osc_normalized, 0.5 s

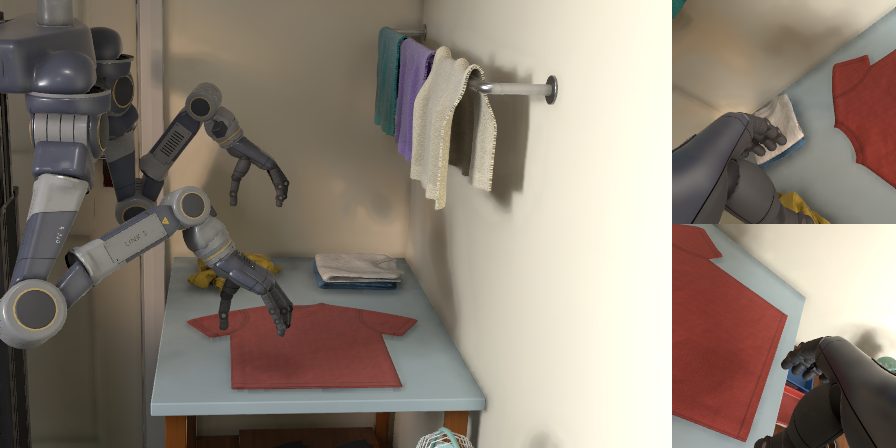R 374 -206 115, 0 0 -100, 100 -9 0, 82, tips 15 -2 124, 21 94 125, 4 96 125, -12 96 122, -28 97 106. L 397 229 216, 0 0 -100, -100 -5 0, 82, tips 15 2 124, 21 -94 125, 4 -96 125, -12 -96 122, -28 -97 106. Base. Camera 312 -1672 740, 13 95 -29, 99 -12 5

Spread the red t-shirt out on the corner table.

[-0.001, -0.006, -0.087, 0.000, 0.000, 0.000, 0.12, 0.000, 0.093, 0.000, -0.001, -0.093, 0.001, 0.001, -0.089, 0.000, 0.000, -0.106, 0.000, 0.001, -0.104, 0.014, -0.227, -0.420, -0.243, 0.000, -0.006, 0.156, 0.11, 0.000, -0.095, 0.000, -0.001, 0.088, 0.000, 0.000, 0.089, 0.000, 0.000, 0.100, 0.000, 0.000, 0.105, 0.016, 0.000, 0.000, 0.000]
